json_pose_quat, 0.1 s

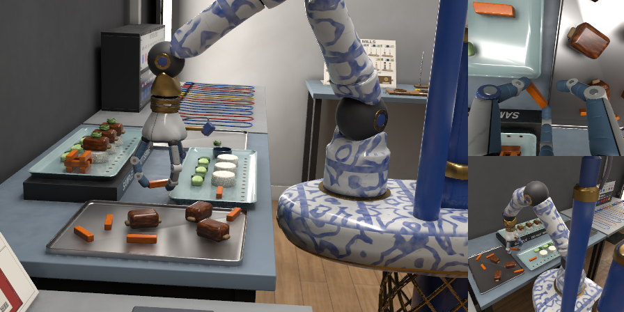R 475 101 59, 0 1 -100, 45 89 1, 52, tips 0 -38 146, 24 14 144, -31 20 146. Base. Camera 305 1345 450, 2 -97 -26, -100 -3 5
{"arm": {"position": [0.475, 0.101, 0.059], "rotation": [0.001, -0.229, -0.973, -0.007], "gripper": 0.052, "thumb": [0.000, -0.038, 0.146], "index": [0.024, 0.014, 0.144], "middle": [-0.031, 0.020, 0.146]}, "base": [0.000, 0.000, 0.000]}

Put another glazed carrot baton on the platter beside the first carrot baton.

{"arm": {"position": [0.442, 0.075, 0.059], "rotation": [0.002, -0.075, -0.997, -0.005], "gripper": 0.037, "thumb": [0.000, -0.030, 0.145], "index": [0.023, 0.013, 0.144], "middle": [-0.026, 0.011, 0.144]}}
